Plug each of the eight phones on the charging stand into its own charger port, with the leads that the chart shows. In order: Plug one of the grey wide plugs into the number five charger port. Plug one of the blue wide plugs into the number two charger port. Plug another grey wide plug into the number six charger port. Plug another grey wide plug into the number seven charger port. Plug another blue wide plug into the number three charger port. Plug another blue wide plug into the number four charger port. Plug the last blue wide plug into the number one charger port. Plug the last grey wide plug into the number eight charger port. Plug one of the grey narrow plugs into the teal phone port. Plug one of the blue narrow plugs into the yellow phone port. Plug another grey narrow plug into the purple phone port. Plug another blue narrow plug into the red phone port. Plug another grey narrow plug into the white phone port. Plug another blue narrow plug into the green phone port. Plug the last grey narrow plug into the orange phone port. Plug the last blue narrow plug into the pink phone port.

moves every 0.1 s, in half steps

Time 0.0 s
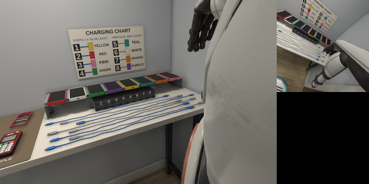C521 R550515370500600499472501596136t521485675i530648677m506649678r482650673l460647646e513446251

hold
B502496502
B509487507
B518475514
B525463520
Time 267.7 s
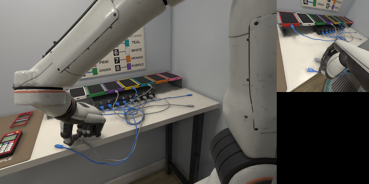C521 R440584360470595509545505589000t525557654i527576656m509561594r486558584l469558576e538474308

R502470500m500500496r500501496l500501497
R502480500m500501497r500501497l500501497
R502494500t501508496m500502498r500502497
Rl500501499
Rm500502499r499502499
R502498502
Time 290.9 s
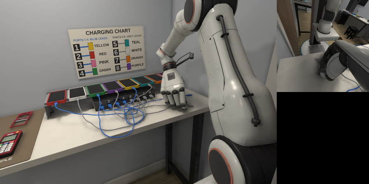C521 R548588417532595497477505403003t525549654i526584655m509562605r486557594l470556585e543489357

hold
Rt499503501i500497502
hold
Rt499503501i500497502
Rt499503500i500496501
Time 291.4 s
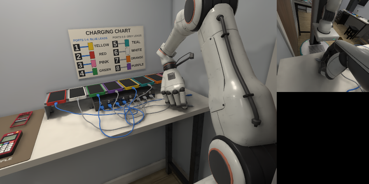C521 R549587417531595498477505403000t525554654i526579656m509562605r486557594l470556585e543489357

Rt500503500i500496501
Rt500503501i500496501
Rt500503501i500496501
Rt500502499i500498499
Rt500503498i500496498m500500498r500500498l500500498
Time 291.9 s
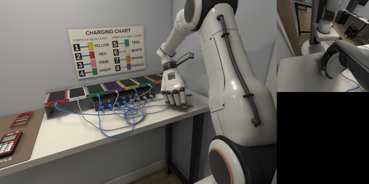C521 R549587417531595498478505403000t525557655i526575657m509562605r486557594l470556585e543489357

R502506498m500500497r500501497l500500497
R502498500t500504499m500500496r500501496
R502490500i501495498m500500497l501500498
R502482498t501506498m500500497r500500497l501501498
R500474498t501506497i501495497m500500497l501501498
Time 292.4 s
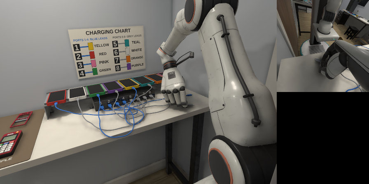C521 R549586417531595498478505403000t525556655i527575656m509562601r486558589l470556581e543488356

R500470498t501507497i501494497m500500496r500501496l500501497
R500474498t501507496m500500496r500501496l500501497
R500486498t501508496i501493496m500500496r500501496l500501497
Rt501509496i501492496m500500496r500501496l500501497
Rm500500496l500501497
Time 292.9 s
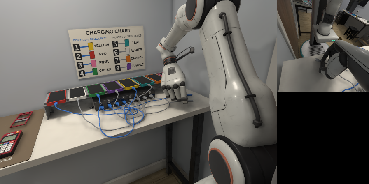C521 R549581417531595498478505403000t524557655i526575657m509562594r486559583l469558576e543487355

Rm500501496r499501497l500501497
Rt501509495i502491495r499501497
Rm500501498r499502498
hold
R498500498
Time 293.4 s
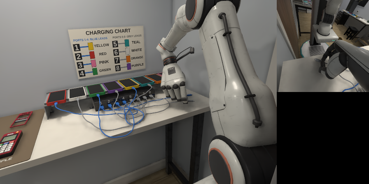C521 R549581417532595498478505403000t525557655i527575657m509563590r485561580l469559573e543487355

hold
hold
hold
R500494502502484502500
R497488505503470503500
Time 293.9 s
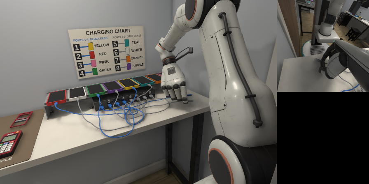C521 R548581418530595501485505401000t525557655i527575657m509563590r485561580l469559573e543487354

R494486507503464503500t501510495
R494488509503462503500t501512493i502488493
R494488507503464503500t502514492i503487492
R494488507503464503500t502516491i503485491
R496486509503464503500t502518490i500483489
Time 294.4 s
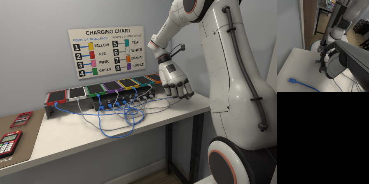C521 R546578421525596514520509402000t522558654i531573656m509563590r485561580l469559573e540484348

R496488509502464502500t504518490i497486491
R496488509502464502500t506514492i501487492m500501499r500500499l500500499
R496488507502464502500t506512494i502489494l501500500
R496488507501464504500t506509496i502491496m500500502r500500501l501500501
R498488510503466505500t506506497i501494497m500499504r500499503l501499503
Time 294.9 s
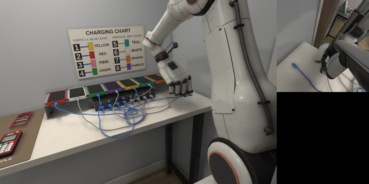C521 R545575425515597521551511415000t520558655i528573657m509564590r485561580l469559573e539481342

R497488512501464504500t505504498i500496498m500498506r500498505l501498504
R495488511501462504500t505505498m500499506r500498505l501498505
R495488511502464502500m500499505r500499505l501499504
R497488512502466502500m500500504
R497488512501464504500l501500502
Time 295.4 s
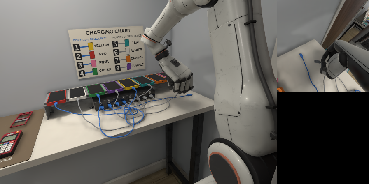C521 R543572429503597525577514437000t520557655i527573657m509562598r486559588l469557579e540478335

R497488512501464504500r500499501
R495488513499464504500m500500501
R495490513499464504500
R495490515499464504500
R496490516499464504500
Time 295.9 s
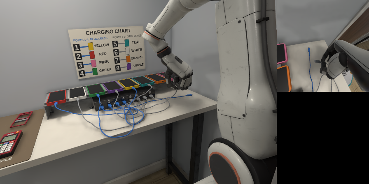C521 R541570433490597522593517467000t520557655i527573657m509562600r486558588l470557580e542476329

R496490518499464504500
R494490517499464504500
R494492519499464504500
R493492521499464504500
R491494523499464504500
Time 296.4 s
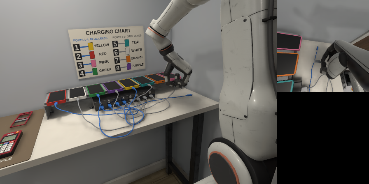C521 R538568438480597515598520500000t520557655i527573657m509562600r486558588l470557580e544475326

R488496524499464504500
R487498530498464502500
R486500534498464502500
R486500536499468504500
R486500534500474502500
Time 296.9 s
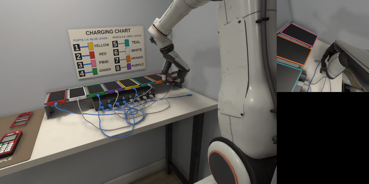C521 R534569446475597504593523530000t520557655i527573657m509562600r486558588l470557580e544476329

R488500526500486502500
R489498520502494502500
hold
R500498502502500500500
Rm500500499l500500499
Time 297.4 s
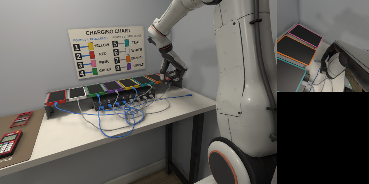C521 R532569450474597502591523535000t520557655i527573657m509562600r486558588l470557580e543477333

Rr500501499
R500498498500502498500
R498498498502508490500m500500499l501500499
R497498497504514482500
R496500499505516479500
